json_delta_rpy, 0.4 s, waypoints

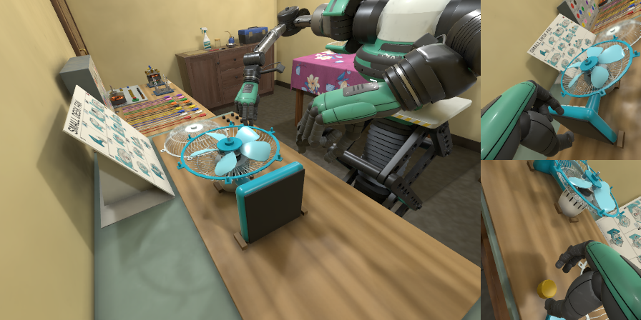R 389 -290 891, 0 0 -100, 77 64 0, 50, tips 15 14 124, 24 79 125, 6 79 125, -10 40 66, -21 39 60. L 521 149 1034, 16 -20 -97, -63 73 -25, 17, tips 15 -24 124, 15 -70 125, 6 -44 74, -10 -40 66, -22 -39 60. Base. Camera 773 372 1246, -36 -74 -57, -87 48 -9

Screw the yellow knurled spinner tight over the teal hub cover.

{"right": {"position": {"x": 0.3, "y": -2.9, "z": -20.0}, "rotation": {"roll": -0.2, "pitch": 0.0, "yaw": 0.0}, "grip": 0.42, "thumb": {"thumb_x": 0.0, "thumb_y": 5.0, "thumb_z": 0.0}, "index": {"index_x": 0.0, "index_y": -5.0, "index_z": 0.0}, "middle": {"middle_x": 0.0, "middle_y": -5.0, "middle_z": 0.0}, "ring": {"ring_x": -0.1, "ring_y": 0.2, "ring_z": 0.0}, "little": {"little_x": -0.5, "little_y": 0.1, "little_z": -0.4}}, "left": {"position": {"x": -0.1, "y": 0.0, "z": 0.0}, "thumb": {"thumb_x": -0.1, "thumb_y": -0.1, "thumb_z": 0.0}, "index": {"index_x": -0.1, "index_y": 0.5, "index_z": 0.0}, "middle": {"middle_x": -0.1, "middle_y": -0.2, "middle_z": 0.3}, "ring": {"ring_x": 0.0, "ring_y": 0.0, "ring_z": -0.1}, "little": {"little_x": 0.2, "little_y": 0.0, "little_z": 0.1}}}
